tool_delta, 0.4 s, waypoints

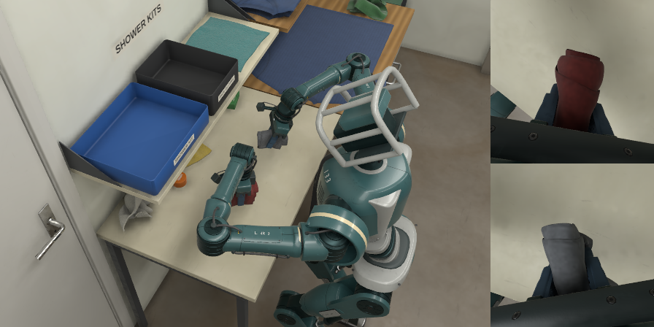R 75 1346 1271, -34 94 -3, -7 0 100, 32. L -31 1349 1020, -6 100 -2, -18 1 98, 33. Base. Camera 2255, -1 76 65, 100 1 0

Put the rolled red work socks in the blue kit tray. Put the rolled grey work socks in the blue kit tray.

R537500399500500500499 L507500393500500500499 B500500500
